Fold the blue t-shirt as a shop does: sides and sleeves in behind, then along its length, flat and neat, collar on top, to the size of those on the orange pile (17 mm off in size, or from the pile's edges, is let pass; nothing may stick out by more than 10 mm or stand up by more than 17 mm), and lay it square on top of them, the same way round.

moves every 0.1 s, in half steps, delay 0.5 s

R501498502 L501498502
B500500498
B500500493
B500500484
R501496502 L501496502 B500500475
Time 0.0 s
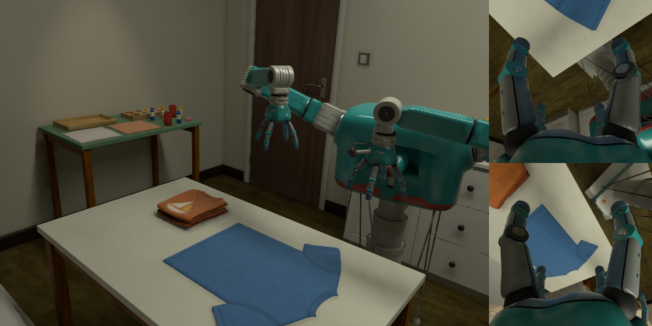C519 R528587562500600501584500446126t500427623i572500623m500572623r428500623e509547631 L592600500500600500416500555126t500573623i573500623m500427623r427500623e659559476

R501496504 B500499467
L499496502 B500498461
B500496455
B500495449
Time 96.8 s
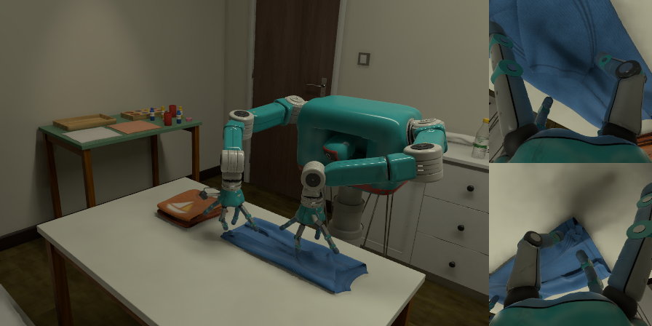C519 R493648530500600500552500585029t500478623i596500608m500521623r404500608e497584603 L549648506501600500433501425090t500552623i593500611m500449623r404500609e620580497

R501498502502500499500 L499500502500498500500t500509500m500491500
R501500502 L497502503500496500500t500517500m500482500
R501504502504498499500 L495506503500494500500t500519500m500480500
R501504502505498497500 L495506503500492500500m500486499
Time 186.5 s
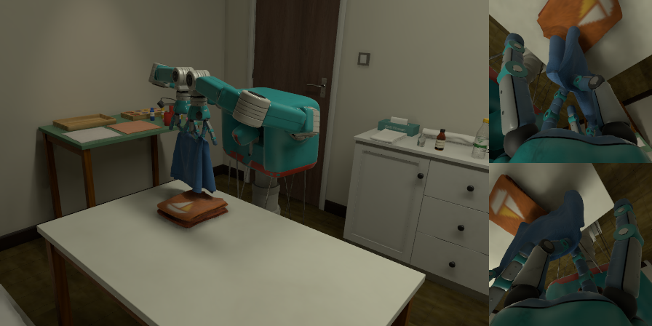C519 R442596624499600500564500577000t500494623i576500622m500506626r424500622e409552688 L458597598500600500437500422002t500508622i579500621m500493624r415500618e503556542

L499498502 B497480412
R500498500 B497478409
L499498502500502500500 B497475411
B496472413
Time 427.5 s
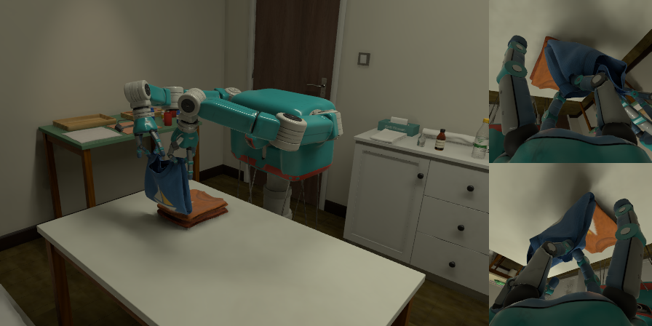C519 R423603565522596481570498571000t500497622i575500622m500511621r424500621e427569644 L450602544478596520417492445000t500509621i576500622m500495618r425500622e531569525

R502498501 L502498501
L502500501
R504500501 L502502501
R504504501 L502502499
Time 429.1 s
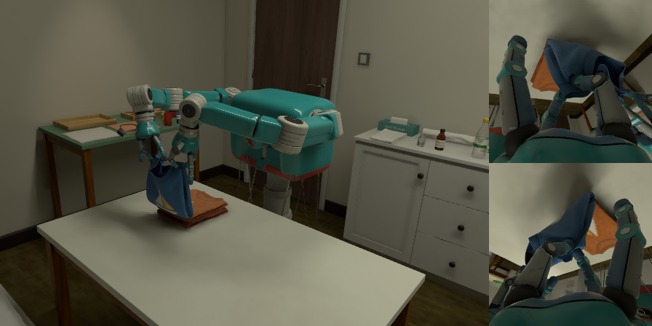C519 R425606564522596481570498571000t500497622i575500622m500511621r424500621e427570645 L450605543478596520417492445000t500509621i576500622m500495618r425500622e532571524

R513504514 L513502514
R511504511 L513504514
R511504511 L511504513
R513504514 L511504513
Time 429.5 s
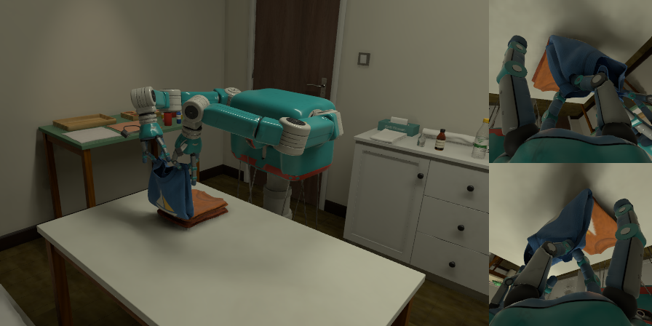C519 R428608567522596480570498571000t500497622i575500622m500511621r424500621e424572648 L453607545478596519417492445000t500509621i576500622m500495618r425500622e534571523

R513504514 L512504516
R511504513 L512504516
R511506513 L513504514
R513506514 L513504514
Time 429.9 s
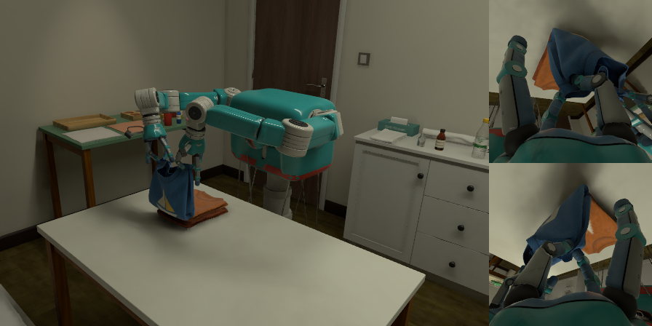C519 R430609569522596480570499571000t500497622i575500622m500511621r424500621e422573651 L455608548478596519417492445000t500509621i576500622m500495618r425500622e536572522

R513508514 L513506514
R511508513 L513508514
R511510513 L513510514
R513510514 L513510514
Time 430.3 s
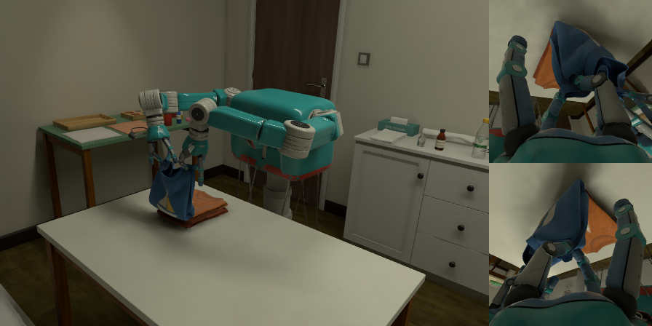C519 R432611572522596480570499571000t500497622i575500622m500511621r424500621e420575654 L457610551478596519417492445000t500509621i576500622m500495618r425500622e537573521

R513510514 L512510516
R511510513 L511510513
R509508511 L509508511
R508508508e496500507 L508508508
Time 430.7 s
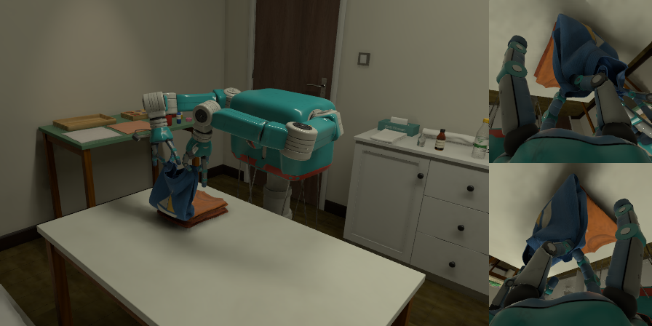C519 R434613575522596480570499571000t500497622i575500622m500511621r424500621e418577657 L460612554478596519417492445000t500509621i576500622m500495618r425500622e539574520

R506504508 L507506506
R505500505 L505502505
R503500503
L503498503
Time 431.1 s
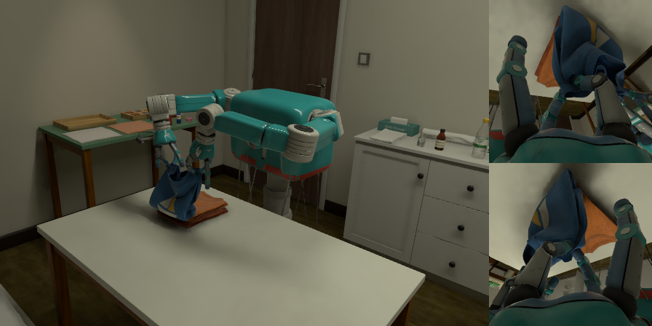C519 R436616578521596480570499571000t500497622i575500622m500511621r424500621e416579659 L462615556478596519417492445000t500509621i576500622m500495618r425500622e540576520

hold
hold
hold
hold
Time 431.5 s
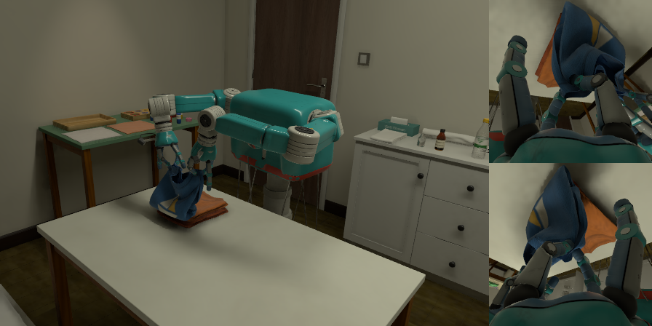C519 R437617579521596480570499571000t500497622i575500622m500511621r424500621e416579661 L463617557478596519417492445000t500509621i576500622m500495618r425500622e541577519

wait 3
R503498505 L503498503499500502500
R506500508498500501500 L505500505497500503500
R508500508495500505500 L506500508495500505500
R509502511493498504500 L509502513494502507500
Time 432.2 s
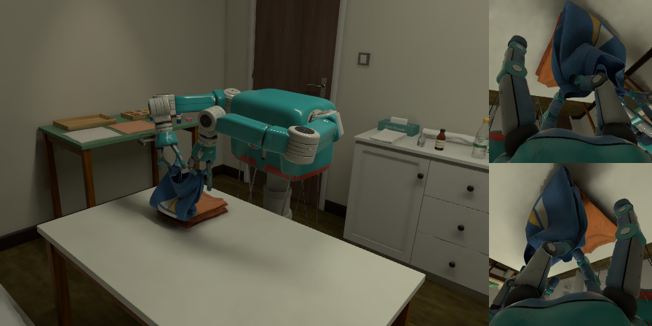C519 R437618579521596480570499571000t500497622i575500622m500511621r424500621e416579661 L463617558478596519417492445000t500509621i576500622m500495618r425500622e541577519

R513504514492498506500 L511504513492500506500
R514506516492500508500 L513506514492500508500
R514506516492500508500 L514506516491500510500
R514508518490500507500 L516508517489500509500
R516508519489500509500 L514508516490500507500
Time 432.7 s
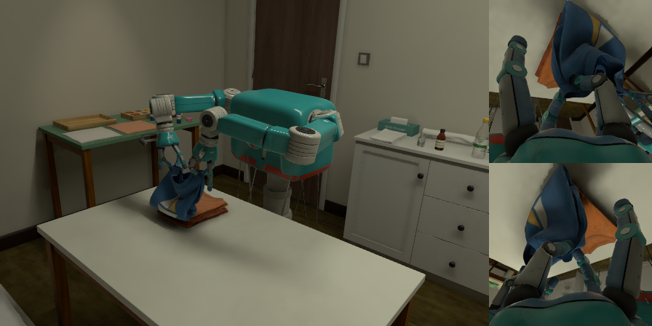C519 R438618580520596479570501571000t500497622i575500622m500511621r424500621e415580662 L464617559476596517417489446000t500509621i576500622m500495618r425500622e542577519

R516508519489498509500 L514508518490500507500
R514508516489498509500 L514510516489500509500
R514510516492500508500 L514510516491500510500
R514510516492500508500 L512512516489500509500
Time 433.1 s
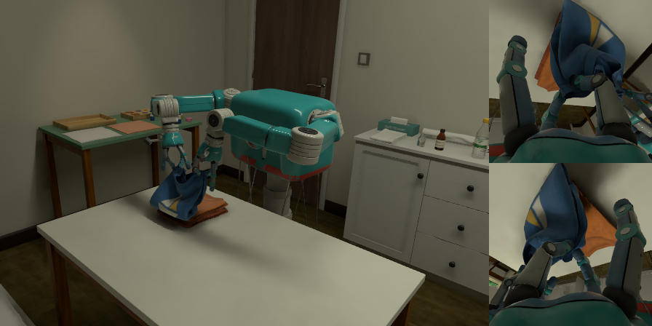C519 R440620583515595473570510571000t500497622i575500622m500511621r424500621e413581667 L466619561470595511418480447000t500509621i576500622m500495618r425500622e544577518

R512510516489500509500 L513512514489500509500
R512510516489500509500 L512512516489500509500
R514512516489498509500 L511514513489500509500
R513512514489498509500 L511514513489500509500
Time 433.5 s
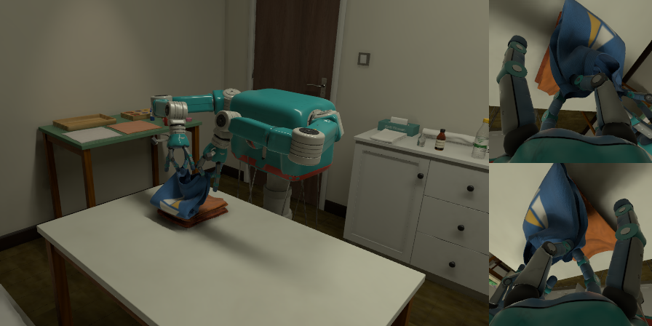C519 R443622586508593465568521570000t500497623i575500622m500511621r424500621e411582672 L469622565464593503419471449000t500509621i576500622m500496618r425500622e544577517

R513512514489500509500 L511514513489500509500
R513512514489500509500 L511514513489500509500
R511512513490500507500e499506512 L511514513489500509500
R511512513492500508500 L511514513492500508500
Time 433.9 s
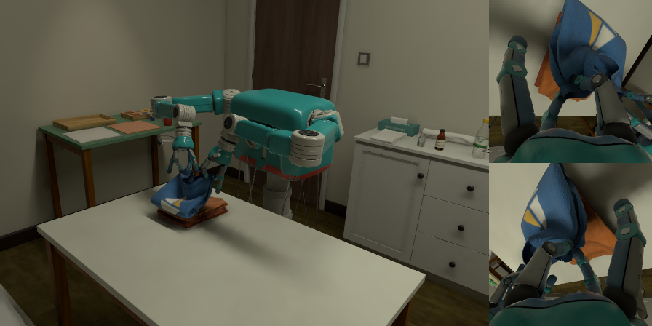C519 R445625589501591458567530568000t500497623i575500622m500510621r424500621e410584676 L471625568457590496422461452000t500509621i576500622m500496618r425500622e544579517

R511512513491500510500 L511514513492500508500
R511514513490500507500 L509516513490500507500
R509512513490498507500 L509516511489500509500e488508505
R509514513492498508500 L509514511492500508500e490512506
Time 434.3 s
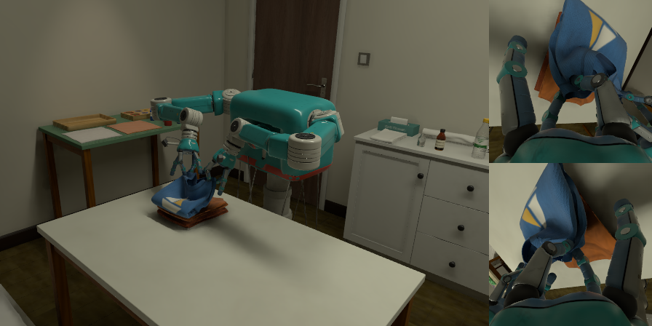C519 R447628591496587451565540565000t500497623i575500622m500510621r424500621e410587679 L473628570452587490424453455000t500509621i576500622m500496618r425500622e543581518

R511514511492500508500 L509514511492500508500e490518506
R512512510492500508500 L507514510492500508500
R509512511492500508500 L507514510492500508500
R506510508492500506500 L506510508492500506500
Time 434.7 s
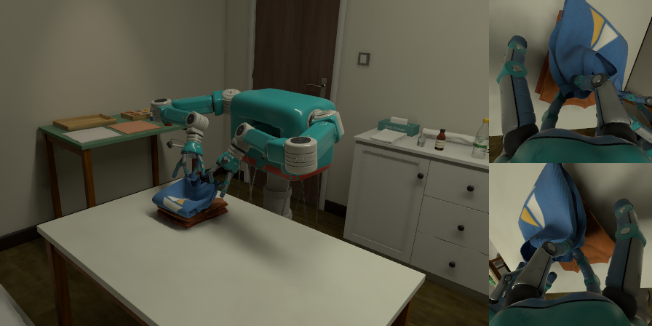C519 R449632594489582444561550561000t500497623i575500622m500510621r424500621e409590681 L475632572446582483428444459000t500509621i576500622m500496618r425500622e541585519

R507506506495500505500 L506508508495500505500
R505504505497500503500 L505506505497500503500
R503504505498500501500 L503504503497500503500
R501500502498500501500
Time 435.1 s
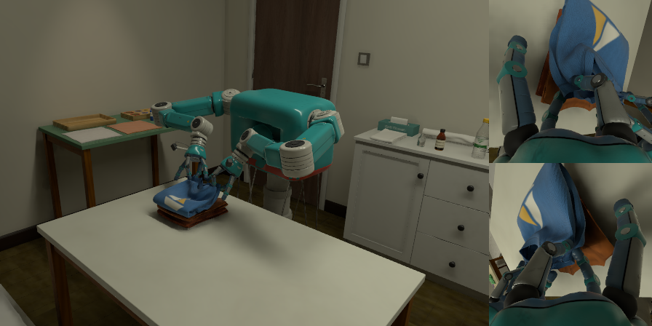C519 R451635596485577439558557558000t500497623i575500622m500510621r424500621e410594683 L476636574440577478432437463000t500509621i576500622m500496618r425500622e538588521

R501498502
hold
hold
hold
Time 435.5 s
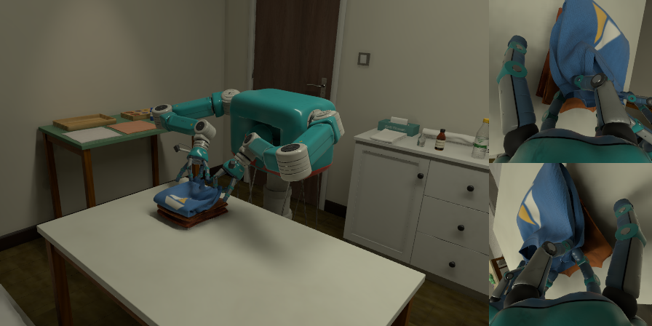C519 R452637597482574435556562555000t500497623i575500622m500510621r424500621e410597684 L477638576437574475435433466000t500509621i576500622m500496618r425500622e537591522

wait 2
R502500501 L501500502
R501502502 L501504502
R501504502 L503506503
R501506502 L503506503
R503506505 L504506501
R503508505 L504508501
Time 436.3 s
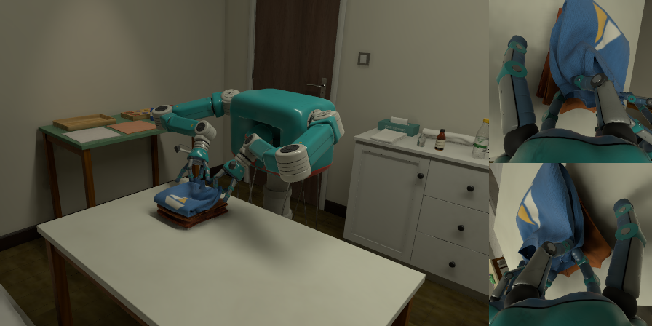C519 R452638598481573435555563555000t500497623i575500622m500510621r424500621e410598684 L477639576437573474435432466000t500509621i576500622m500496618r425500622e537591522

R501508504 L505508504
R501508504 L505510504498500499500
R501508504 L503508503
R501508502 L503508503
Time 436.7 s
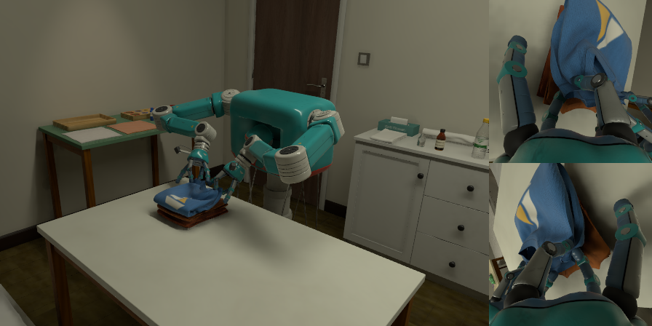C519 R452639598481573435555563555000t500497623i575500622m500510621r424500621e410599685 L478640576437573474435432466000t500509621i576500622m500496618r425500622e537593523

R501506502 L503508503
R503506505 L504506501
R503504505 L504504501
R501504502 L501504502
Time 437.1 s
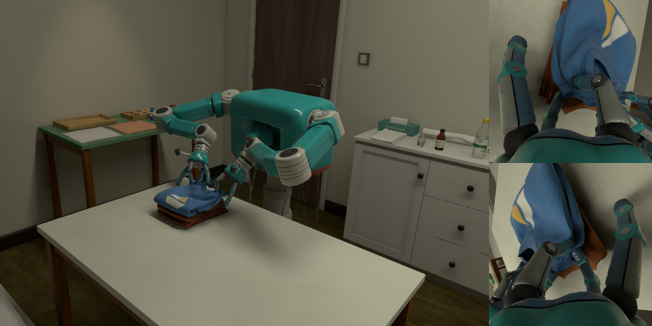C519 R452642599481573435555563555000t500497623i575500622m500510621r424500621e411600686 L478643577437573474435432467000t500509621i576500622m500496618r425500622e537595523

L501502502
hold
R501496502499500502500
hold
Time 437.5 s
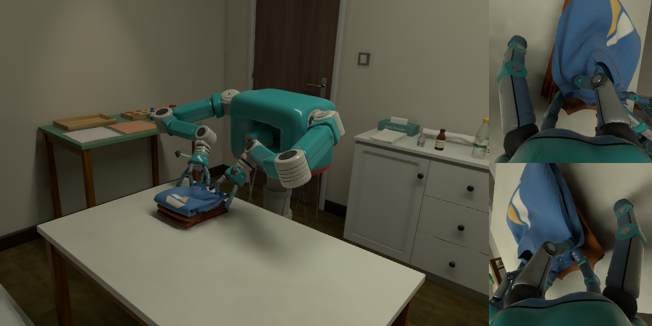C519 R452644599481573435555563554000t500497623i575500622m500510621r424500621e411602686 L479645577437573473435432467000t500509621i576500622m500496618r425500622e537596523

hold
R500498500
Rm500475482 L500496500501500498500m500519486
R502498501502500499500t500512490i505500498m500482488r495500498 Lt500489493i505500497m500512492r495500497
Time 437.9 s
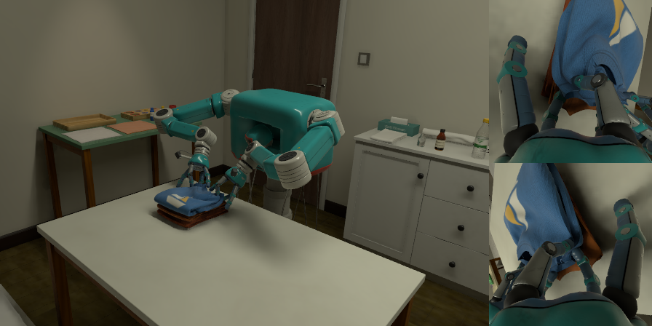C519 R452644599481573435556563555000t500497623i575500622m500510621r424500621e411602687 L479646577437573473435432467000t500509621i576500622m500496618r425500622e537597523

R502498501503502497500t500497497i512500494m500497498r486500493 L502498501503500497500t500501499i512500493m500497501r487500493
R504498501505502495500t500485500i516500491m500508502r484500490 L502498501504500495500t500510502i519500487m500486505r484500491
R504498501506502493500t500485501m500511503r487500491 L502498501504500495500t500511502i514500491m500483505
R504498501508504494500t500485501i509500493m500513503r494500495 L502496501506500493500t500510502i511500492r491500493
R504498501508504492500t500494501m500507502 L502498499509500490500t500504501i505500497m500493502r494500495e506486493
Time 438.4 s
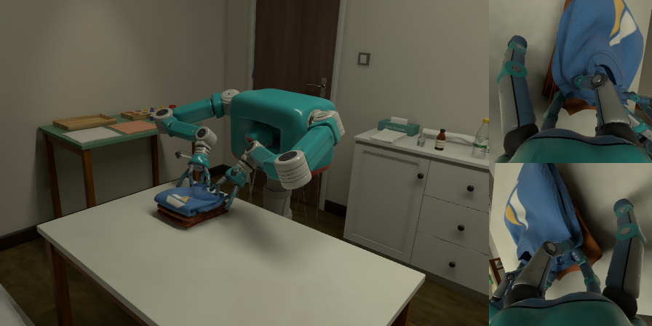C519 R452644599481573435555563554000t500497623i575500622m500510621r424500621e411602686 L479646577437573474434432467000t500509621i576500622m500496618r425500622e537597523

R504500499509504490500t500499500i503500497m500502500 L502500499507500490500i503500498r495500496
R504500501511506491500i505500496m500499500r494500495 L502500499507500490500m500497501
R504500501511506491500t500505498i504500497m500493497r495500496 L502500499508500488500t500499500
R504502501511504489500t500508497i501500499m500488495r498500498 L502500499510500488500
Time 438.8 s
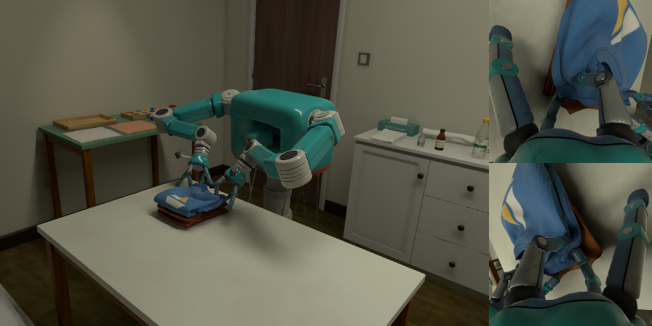C519 R453645600483576438558559556015t500485622i590500614m500514622r410500614e411601685 L479646577440576475432435465016t500516622i591500613m500487621r410500614e537596523

R502502501513504489500t500508497i496500503m500488495r504500503 L502500501510502488500m500496501
R502500501513504491500t500505498i494500504m500493497r506500505 L502500501510502488500
R502502501513504491500t500501500i495500504m500499500r505500504 L502502501510500488500m500496502
R504504501515504490500t500499501i494500504m500502502r505500504 L502504501510500486500m500496502
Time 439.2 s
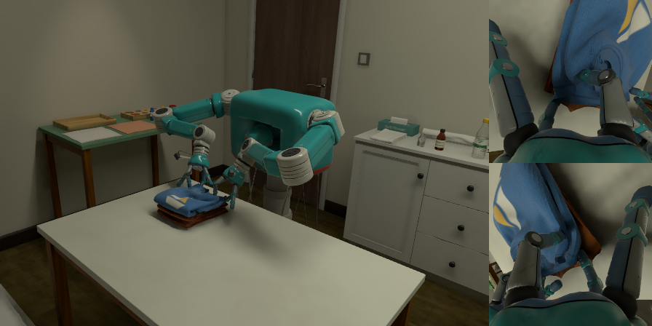C519 R453645600486582444564551558027t500479623i592500613m500520623r409500613e411600683 L480646577446582480428443462025t500520623i596500609m500482622r404500609e538594522

R502504501515504490500t500498502i495500503m500504503r501500500 L502506501508502486500m500495502
R502504501513506491500i499500501r498500498 L504506501508502486500
R502502501513506491500i502500499r496500497 L504508501510500486500m500493503
R502502501515504490500i504500497m500501501r494500496 L504506501510500488500m500491503e500494500
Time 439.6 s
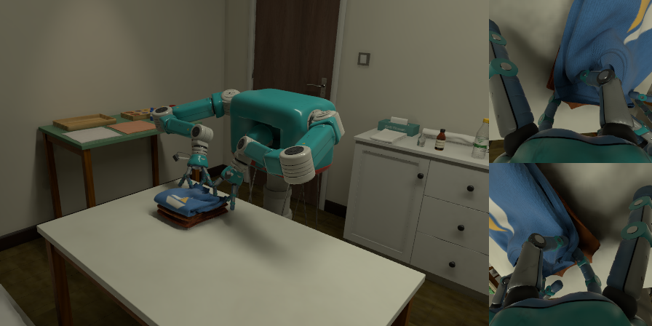C519 R454646600491587452569540560009t500487620i590500613m500509619r409500613e411599681 L480647577454588486422453459025t500519623i596500609m500481622r404500609e540592521

R501504502513502491500t500499501i505500496r494500495 L505506504507500490500m500490504
R503504505510502493500i506500495m500501501r495500496 L507504504507500491500m500489504
R504506507508502494500 L509504507506500493500m500488505
R505508512i506500495r496500496 L510504507504500495500m500487505
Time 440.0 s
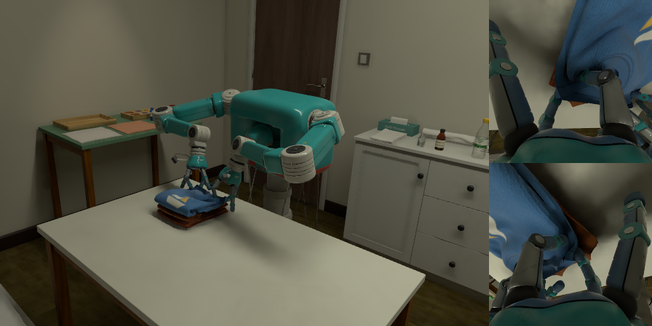C519 R455647600497592462574528561014t500485622i585500617m500513621r414500617e411598678 L480648577463593493417464456022t500519623i596500609m500484622r404500609e540591520

R506508516505500497500r497500497 L513506512504502495500m500487505
R507508519507500496500 L515506514m500486505
R509508521i504500497r497500497 L517506515503500497500
R508508523505500495500 L517506515504500495500m500486504
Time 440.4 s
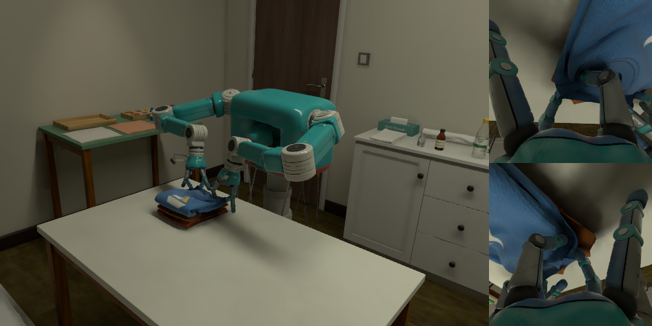C519 R455647601502595470577517562017t500484622i588500615m500515623r410500614e412597676 L481649577471596499415473454022t500520623i596500609m500484621r404500609e540590520

R509506521505500495500 L517504515503500497500m500485504
R510504517505500497500 L517504515503500497500
R511506520505500497500i501500499 L517504515503500497500t500497499m500503499
R511508522 L517504515m500509498
